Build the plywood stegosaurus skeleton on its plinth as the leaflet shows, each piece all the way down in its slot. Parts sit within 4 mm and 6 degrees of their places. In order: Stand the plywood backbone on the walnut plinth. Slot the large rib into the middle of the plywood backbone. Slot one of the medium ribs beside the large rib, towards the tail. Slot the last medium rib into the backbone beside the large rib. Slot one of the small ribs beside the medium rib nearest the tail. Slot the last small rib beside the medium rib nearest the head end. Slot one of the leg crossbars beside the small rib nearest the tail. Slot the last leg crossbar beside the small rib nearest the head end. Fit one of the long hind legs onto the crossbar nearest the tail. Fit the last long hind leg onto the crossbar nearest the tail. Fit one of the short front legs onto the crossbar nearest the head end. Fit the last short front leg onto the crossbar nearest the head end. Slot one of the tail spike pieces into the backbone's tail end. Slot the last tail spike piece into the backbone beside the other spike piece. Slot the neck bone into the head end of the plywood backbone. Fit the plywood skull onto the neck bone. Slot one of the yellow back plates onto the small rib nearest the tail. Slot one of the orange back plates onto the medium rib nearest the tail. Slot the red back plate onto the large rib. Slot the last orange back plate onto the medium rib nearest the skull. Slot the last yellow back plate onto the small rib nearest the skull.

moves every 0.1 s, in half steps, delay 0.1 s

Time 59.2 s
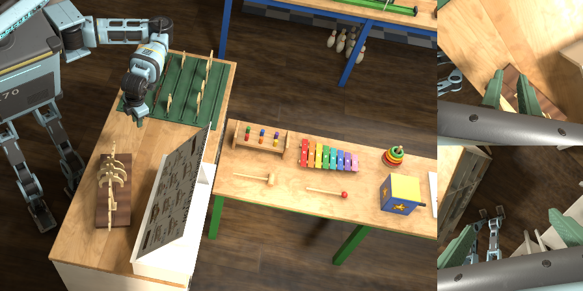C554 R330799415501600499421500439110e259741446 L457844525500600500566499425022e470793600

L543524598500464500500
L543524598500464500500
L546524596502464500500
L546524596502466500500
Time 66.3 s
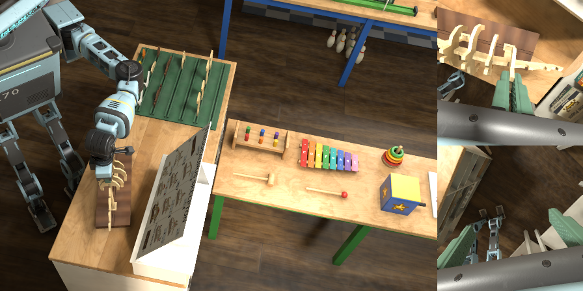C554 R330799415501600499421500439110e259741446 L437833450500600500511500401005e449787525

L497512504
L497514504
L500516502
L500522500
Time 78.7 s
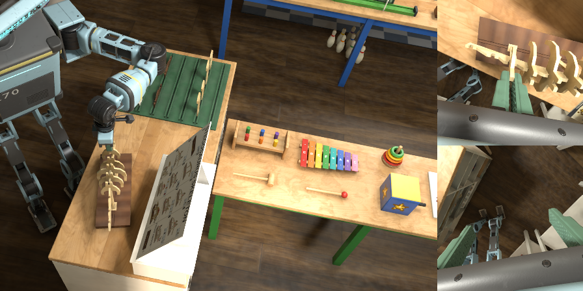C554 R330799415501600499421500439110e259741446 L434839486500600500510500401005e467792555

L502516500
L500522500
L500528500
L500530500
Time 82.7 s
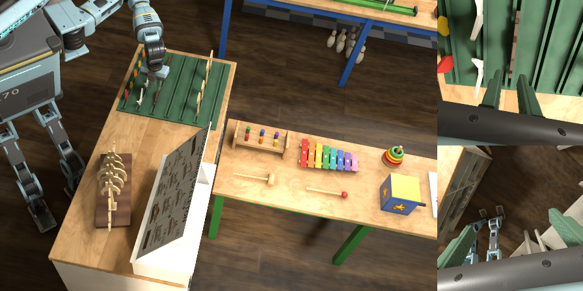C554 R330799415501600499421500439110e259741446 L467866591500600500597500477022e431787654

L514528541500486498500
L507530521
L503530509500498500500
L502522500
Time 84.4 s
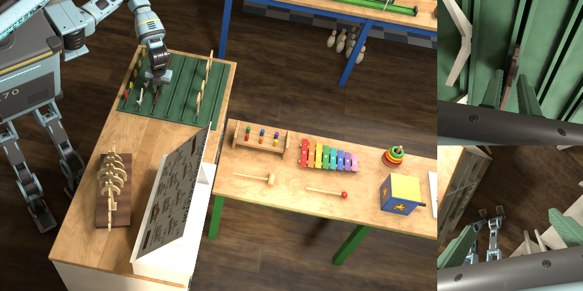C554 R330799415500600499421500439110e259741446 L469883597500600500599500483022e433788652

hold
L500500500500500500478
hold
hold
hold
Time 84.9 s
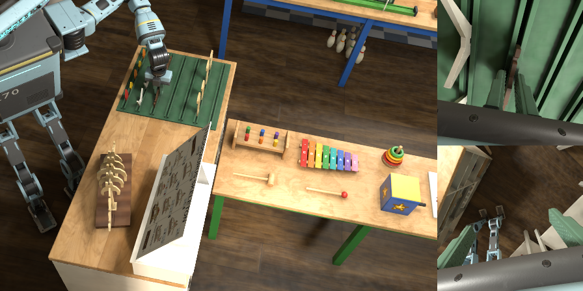C554 R330799415501600499421500439110e259741446 L469883597500600500599500483006e433788652

hold
hold
L500482500
L500464498
L498458489500502500500
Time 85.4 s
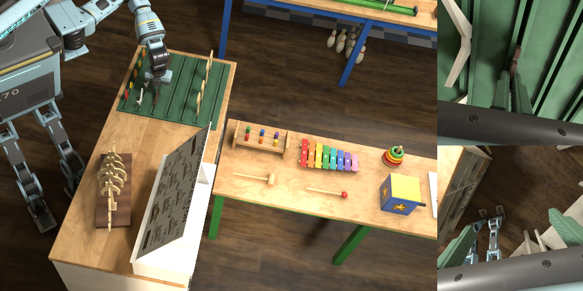C554 R330799415500600499421500439110e259741446 L469881597500600500599500483005e432787653

L496458473500506500500
L493456444500512500500
L489454417500520500500
L485456404500524500500e555520462
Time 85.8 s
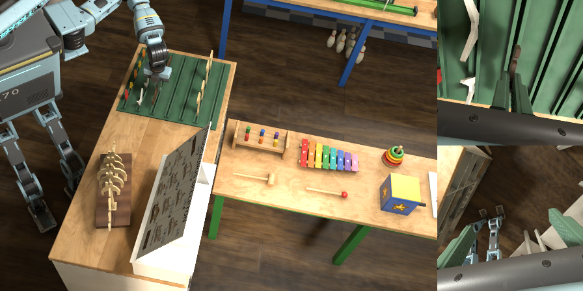C554 R330799415501600499421500439110e259741446 L467871588500600500597500477005e436788651

L483458400500524500500
L483458400500524500500
L483458400500524500500
L483458400500524500500
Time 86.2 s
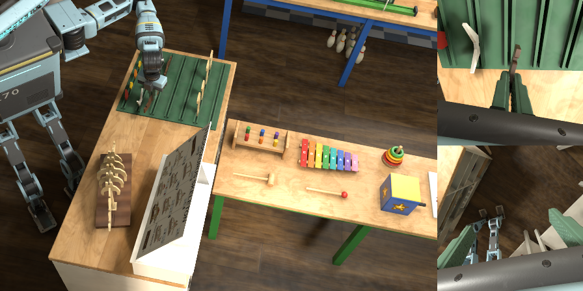C554 R330799415500600499421500439110e259741446 L464861566500600500591500459005e450792638

L483458400500524500500
L486458399500524500500
L486458399500524500500
L484460398500524500500e548496398
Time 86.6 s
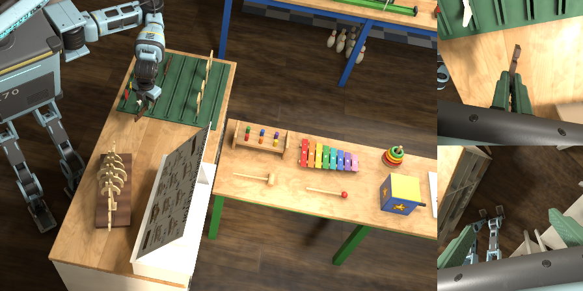C554 R330799415500600499421500439110e259741446 L460852544500600500582500443005e464794618

L483460400500524500500
L483458400500524500500
L484460398500524500500
L484460398498524500500
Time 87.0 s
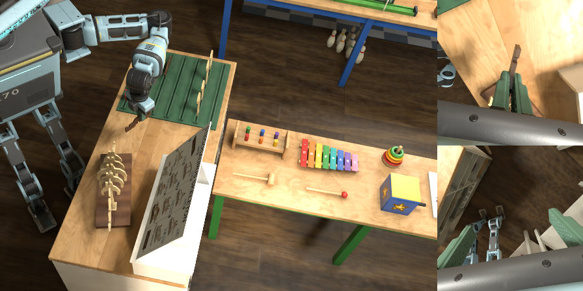C554 R330799415500600499421500439110e259741446 L456843522500600500570500429005e471792594

L484462398498524500500
L484464398500524500500
L482468396500524500500e491480393
L482472394500526500500e482478394
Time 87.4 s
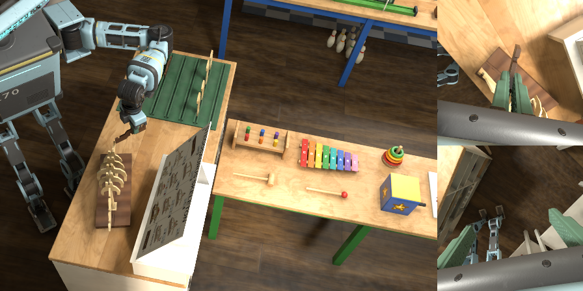C554 R330799415500600499421500439110e259741446 L453834499500600501556501417005e471788570

L483476392498526500500
L483484392498526498500
L483486392498526498500
L483492392498526500500
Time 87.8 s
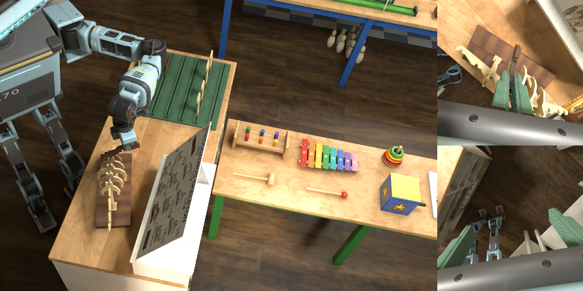C554 R330799415500600499421500439110e259741446 L449830476500600501538501408005e464786547

L483498392498526500500
L484506394498524498500
L485512400498524498500
L489520417498520500500
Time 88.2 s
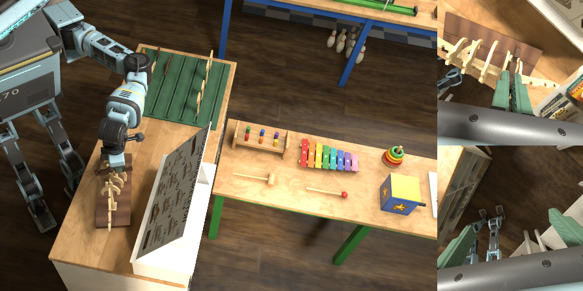C554 R330799415500600499421500439110e259741446 L445829452500600500520500402005e450786526

L491528440498514500500
L497538467498508498500e470512471
L502546488e491516491
L502544498
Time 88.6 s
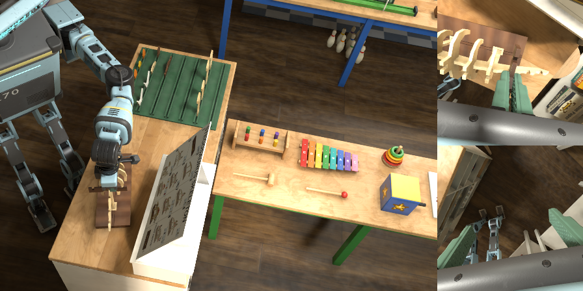C554 R330799414500600499421500439110e259741446 L443836441500600500510500401005e442788518

L502536502
L502520500
L500506500
hold
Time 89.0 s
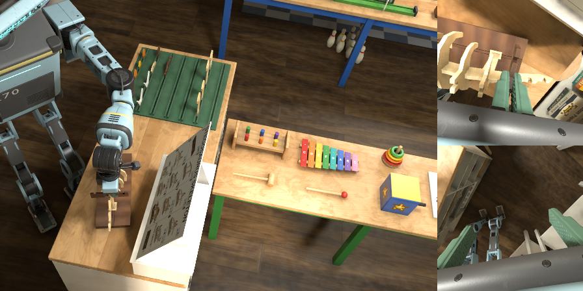C554 R330799415500600499421500439110e259741446 L443842441501600500511500401005e442791518

hold
L498504502
L496510501
L496514501
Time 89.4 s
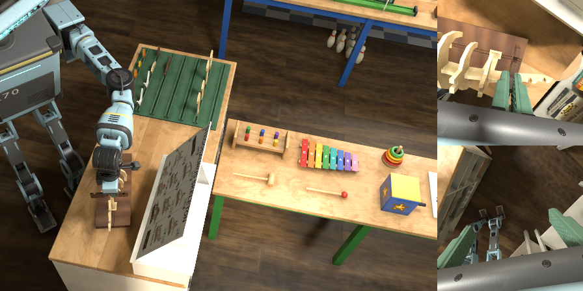C554 R330799415501600499421500439110e259741446 L443843441501600500511500401005e442792518

L498516500
L500518500
L500518500
L500518500
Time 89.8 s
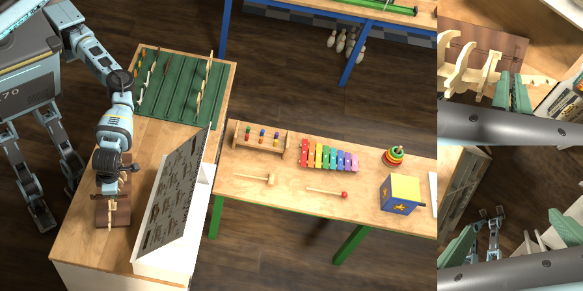C554 R330799415501600499421500439110e259741446 L442847441500600500511500401005e442794518

L500518500
L500520500
L500518500
L500512500
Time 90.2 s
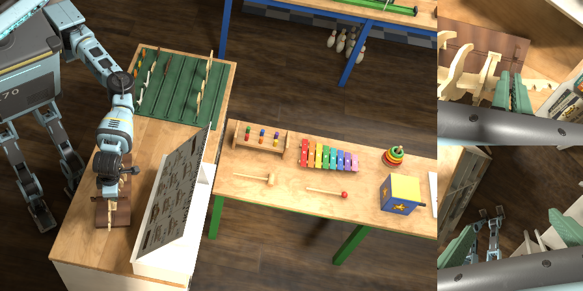C554 R330799415501600499421500439110e259741446 L442851441501600500511500401005e442796518

hold
hold
L500502500500500500517
hold
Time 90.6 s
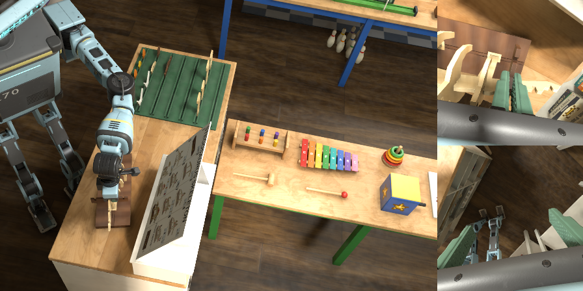C554 R330799415501600499421500439110e259741446 L442851441500600500511500401009e442796518

hold
hold
L500488500
L500470500
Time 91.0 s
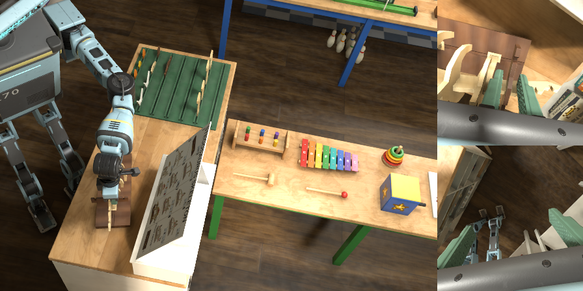C554 R330799415500600499421500439110e259741446 L442851441500600500511500401022e442796518

L500450500
L500434500e498460498
L502428502
L501440506
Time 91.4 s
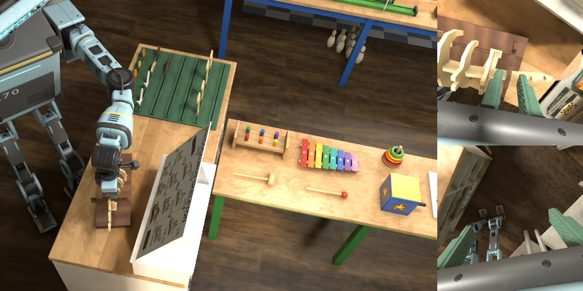C554 R330799415501600499421500439110e259741446 L442837442501600499511499401022e442788519

L506462527502494500500
L511482556502488500500
L515498583500484502500
L516510602500482502500e576506593
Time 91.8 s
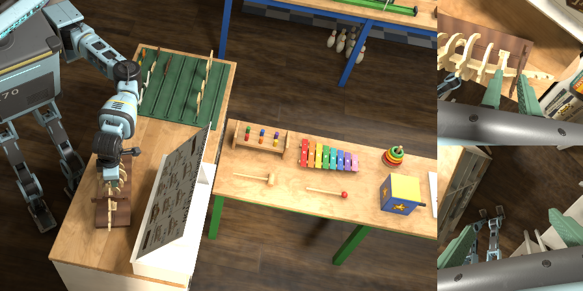C554 R330799414501600499421500439110e259741446 L444832453500600500518500402022e452787529

L519516610500482500500
L519518610502480500500
L517520608502480502500
L517520608502480502500
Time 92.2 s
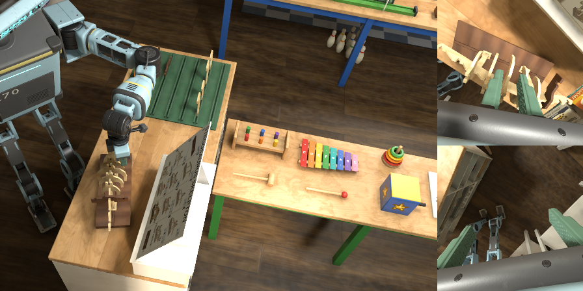C554 R330799415501600499421500439110e259741446 L448836476501600500532499405022e466789551

L519520610500480502500
L519522610500480502500e525506609
L517522610502480500500
L517520608502480500500
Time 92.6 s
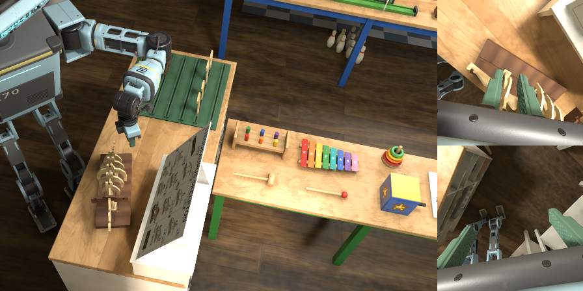C554 R330799415501600499421500439110e259741446 L452840500500600499546499411022e472791575

L517522608502480502500
L519522608502480502500
L519522608500480500500
L517520608500480500500
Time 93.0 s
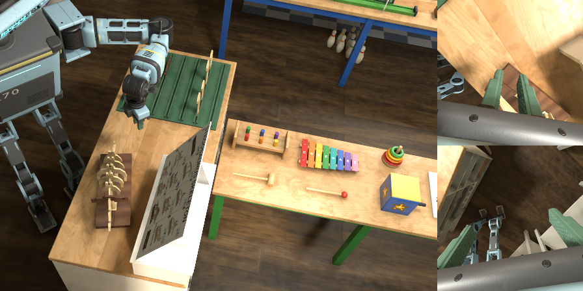C554 R330799415501600499421500439110e259741446 L457845524500600499559499419022e470793600

L517520608502480500500
L517520608502480500500
L517520608500480500500
L518520606500480500500
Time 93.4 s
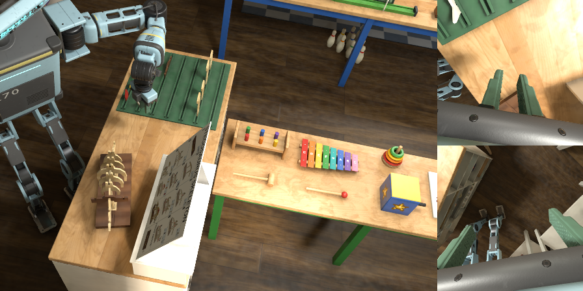C554 R330799415501600499421500439110e259741446 L460850548500600499571499429022e460793625

L518520606502480500500
L519520608502480500500e423492591
L519520608500480500500e416492584
L518522606500480502500e415490574
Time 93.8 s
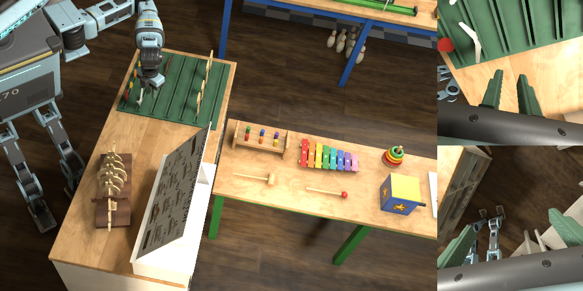C554 R330799415501600499421500439110e259741446 L465854572500600499581499441022e443791645

L517522608502480500500e418490560
L520520606500480500500e419490550
L520520606500480500500e422490542
L518520606500480500500e428490535
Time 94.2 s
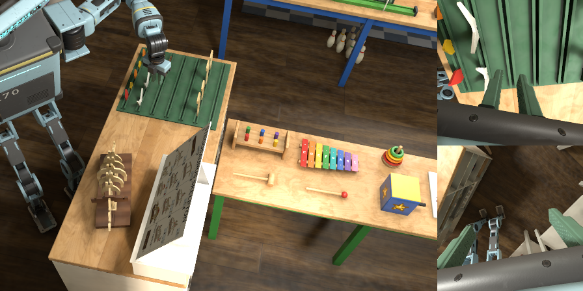C554 R330799415501600499421500439110e259741446 L469859595500600499589500454022e425788657

L517522608502480500500e437492527
L519520608502480500500e444496522
L520520606500480500500e451498517
L518522606500480498500e460500512
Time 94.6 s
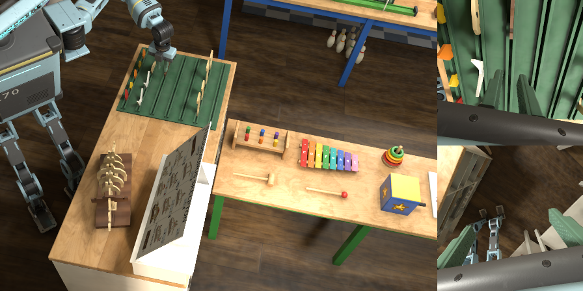C554 R330799415501600499421500439110e259741446 L473864619500600499595500468022e412787662

L516522604502482500500e468502509
L517520596502484500500e481506505
L514522577500486500500e487508504
L510524554500490498500e496510501
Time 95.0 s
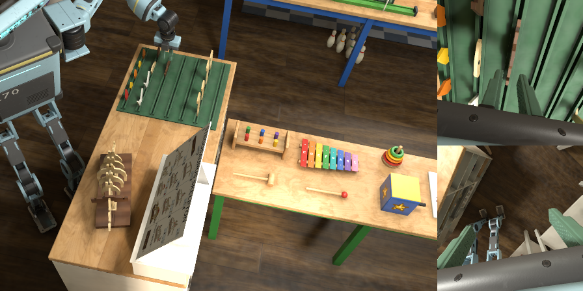C554 R330799415501600499421500439110e259741446 L476868640500600499598500481022e407788663

L505526531502494498500
L502526512
L502522502
L500510500500500500500
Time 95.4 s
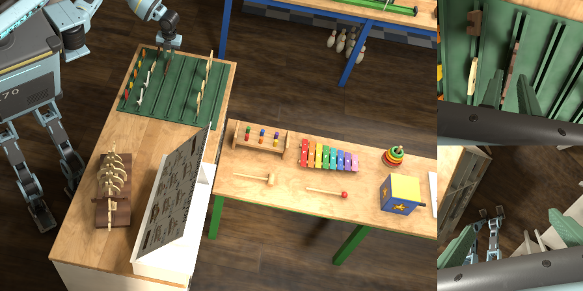C554 R330799415501600499421500439110e259741446 L477874644500600500599500483022e408790663

L500502498
hold
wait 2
L502510500
L502522500
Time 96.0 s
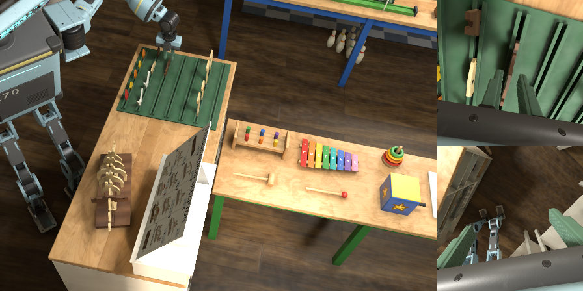C554 R330799415501600499421500439110e259741446 L477874644500600500599500483022e409790663

L502530500
L500532500
L500528500
L500520500e504514499
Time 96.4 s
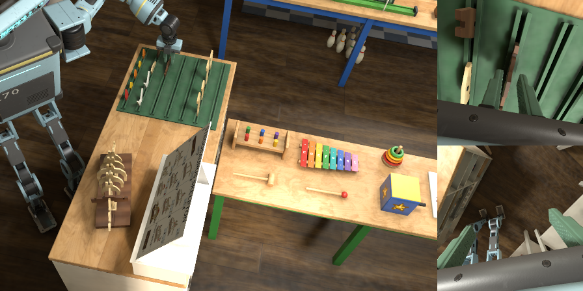C554 R330799415500600499421500439110e259741446 L477881644500600500599500483022e411792663

L500512500
hold
hold
L500500500500500500478
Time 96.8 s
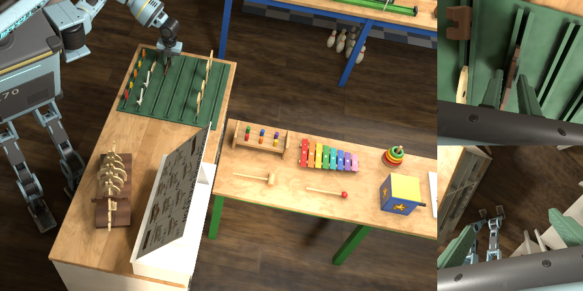C554 R330799415501600499421500439110e259741446 L477883644500600500599500483022e411794663

hold
hold
hold
hold
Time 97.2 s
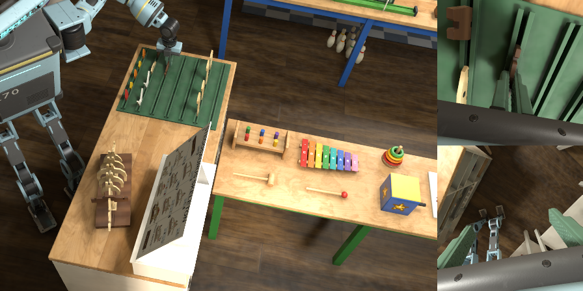C554 R330799415501600499421500439110e259741446 L477883644500600500599500483005e411794663

hold
L500484500
L500468498
L496462487500502500500
L491466470500506500500
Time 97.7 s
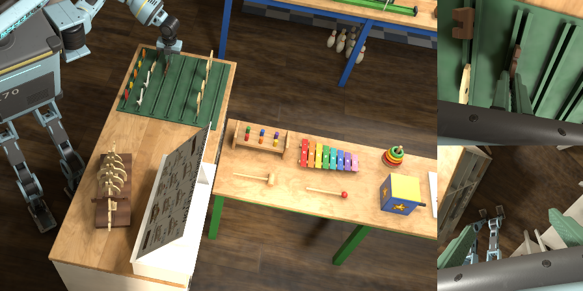C554 R330799415501600499421500439110e259741446 L477879644500600500599500483005e409791663

L483470443500514500500
L479472416500522500500e504492499
L475476403500526502500e515496496
L472478398498526502500e523496494
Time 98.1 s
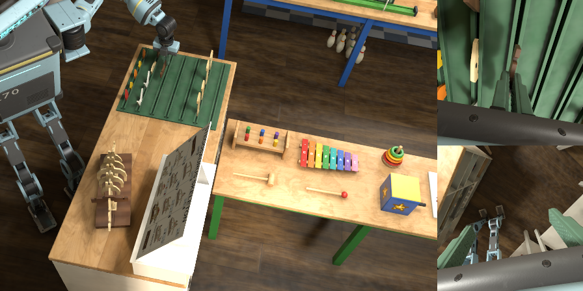C554 R330799415500600499421500439110e259741446 L473872629501600501596500471005e410789663

L472478398498524500500e530496491
L473478399500524500500e538500488
L473478401500526502500e547504483
L471478400498526502500e554508476
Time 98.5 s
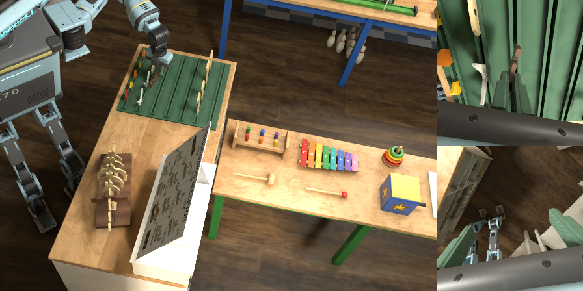C554 R330799415500600499421500439110e259741446 L467867607501600501588500453005e419789660

L472480398498526500500e564508470
L473480399500526500500e572508465
L473480399500524500500e578510456
L473480401500524500500e582512444
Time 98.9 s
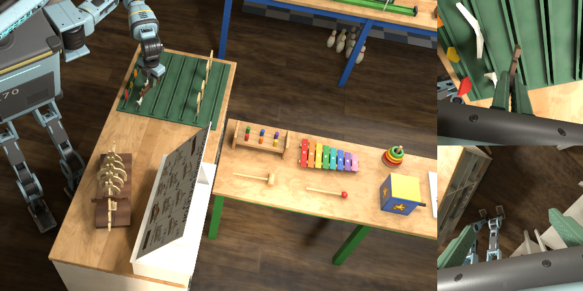C554 R330799415501600499421500439110e259741446 L461862585500600500577500437005e434790652

L473480401500526502500e583514438
L473480399498526502500
L472480398500526500500
L472480398500526500500
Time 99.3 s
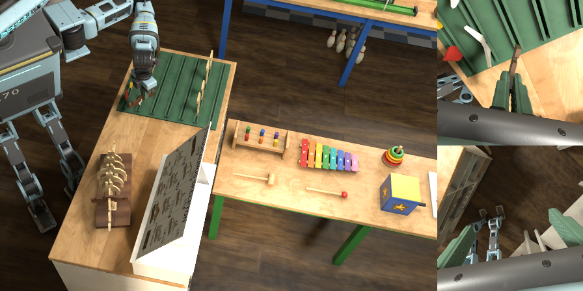C554 R330799415500600499421500439110e259741446 L455858562500600500564500423005e453793635

L473482399500526500500
L473482401500524500500
L473480399498524500500
L473480399498526500500e541494383
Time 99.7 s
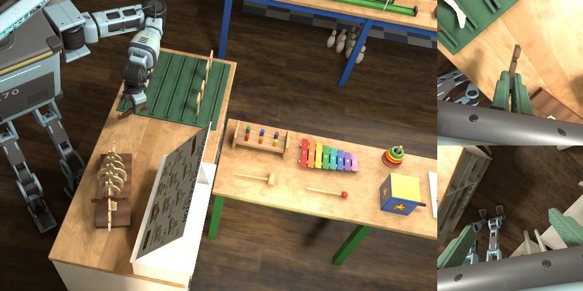C554 R330799415500600499421500439110e259741446 L449854540500600501548500412005e467794611

L473480399500526500500
L473480399500526500500
L473482399500526500500
L473480401498524500500
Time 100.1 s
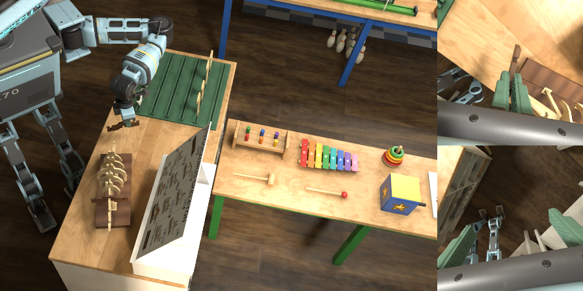C554 R330799415500600499421500439110e259741446 L443849517500600501529500404005e472793585

L474482411498522500500e497488404
L478486422498520500500e492486420
L485494441500516500500
L490504460500510500500
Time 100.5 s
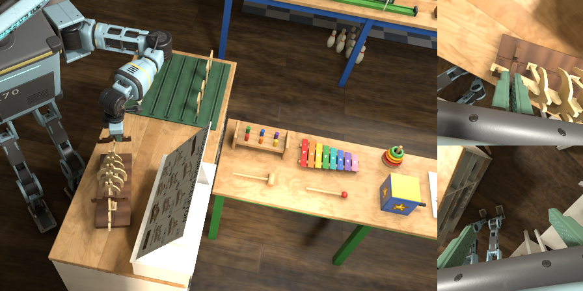C554 R330799415500600499421500439110e259741446 L438846499500600500513500401005e470791566

L495518481
L499522496
L500516502
hold
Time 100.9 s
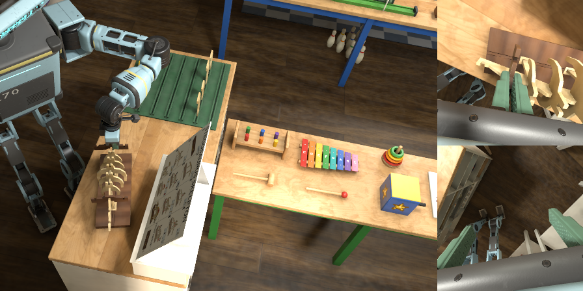C554 R330799415500600499421500439110e259741446 L437849495500600500510500401005e470793564

hold
hold
L504504499
L508510499
L506514499
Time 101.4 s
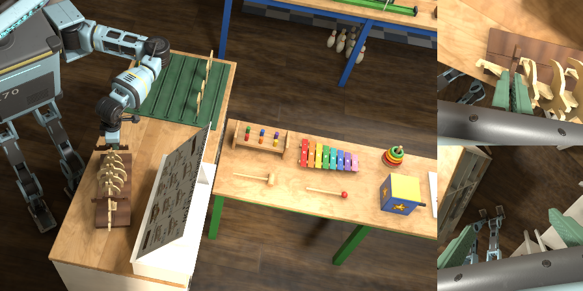C554 R330799415501600499421500439110e259741446 L437850495500600500511500401005e470793564

L502514500
L500516500
L500518500
L500518500
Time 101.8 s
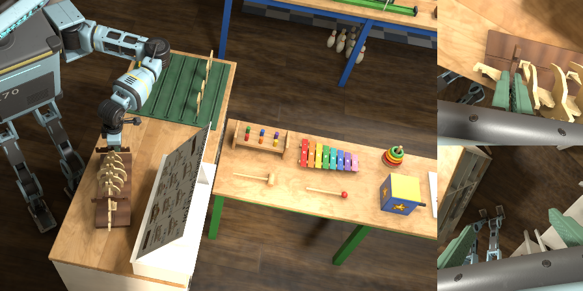C554 R330799415501600499421500439110e259741446 L438854495500600500511500401005e470795564

L500518500
L500520500
L500518500
L500510500
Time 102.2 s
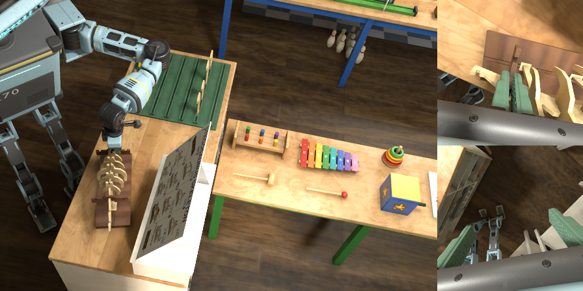C554 R330799415501600499421500439110e259741446 L438858495500600500511500401005e470797564

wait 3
L500502500
hold
hold
L500504500500502500517
hold
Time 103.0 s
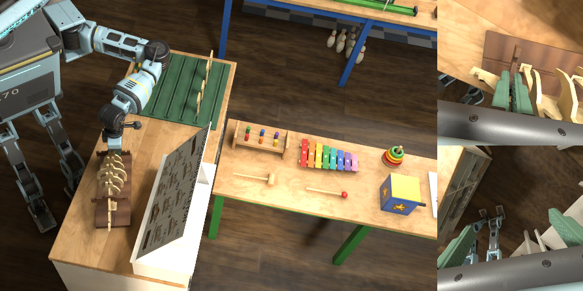C554 R330799415501600499421500439110e259741446 L438858495500600500511500401006e470797564

L500502500500500500500
hold
L500488500
L500472500
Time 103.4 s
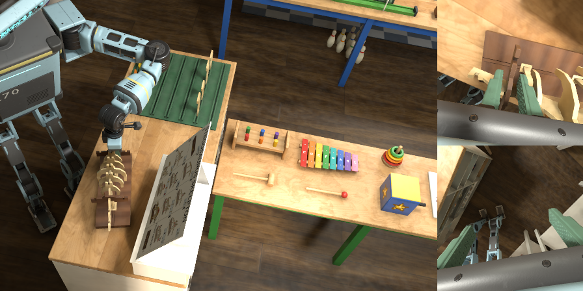C554 R330799415500600499421500439110e259741446 L438859495500600500510500401022e470797564

L500452500
L500432498e500462498
L502424500
L502430502
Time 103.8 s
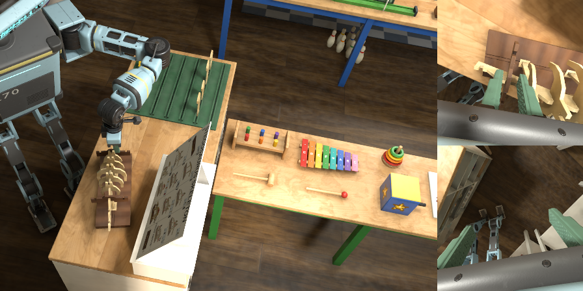C554 R330799415500600499421500439110e259741446 L438847495500600500510500401022e470790565

L511448510500506500500
L525466522500516500500
L537484536502526500500
L547496548502532500500
